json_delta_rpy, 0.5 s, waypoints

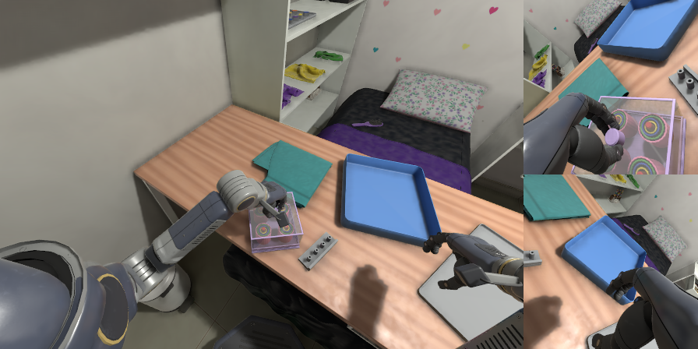R 333 -339 190, -1 0 -100, 100 0 -1, 60, tips 15 9 124, 24 84 125, 6 84 125, -10 40 66, -21 39 60. L 441 46 119, 1 0 -100, -87 49 -1, 18, tips 15 -30 124, 24 -63 125, 6 -62 125, -10 -43 56, -22 -42 51. Base. Head 12 49. Camera 110 15 665, 65 13 -75, 20 -98 0

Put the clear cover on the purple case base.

{"right": {"position": {"x": -0.1, "y": -0.1, "z": 0.1}, "rotation": {"roll": -0.1, "pitch": 0.0, "yaw": 0.0}, "grip": 0.62, "index": {"index_x": 0.0, "index_y": 0.2, "index_z": 0.0}, "middle": {"middle_x": 0.0, "middle_y": 0.3, "middle_z": 0.0}, "ring": {"ring_x": 0.0, "ring_y": 0.0, "ring_z": -0.1}, "little": {"little_x": 0.2, "little_y": -0.1, "little_z": 0.0}}, "left": {"position": {"x": 0.2, "y": 0.0, "z": -15.6}, "rotation": {"roll": -0.2, "pitch": 0.9, "yaw": 0.0}, "grip": 0.03, "thumb": {"thumb_x": 1.7, "thumb_y": -22.0, "thumb_z": -8.0}, "index": {"index_x": -2.2, "index_y": 13.9, "index_z": -4.9}, "middle": {"middle_x": 0.0, "middle_y": 10.7, "middle_z": -5.0}, "ring": {"ring_x": -0.1, "ring_y": -0.2, "ring_z": -0.2}, "little": {"little_x": 0.4, "little_y": -0.1, "little_z": 0.1}}, "base": {"forward": -0.4, "left": -0.8, "turn_left": 0.0}}
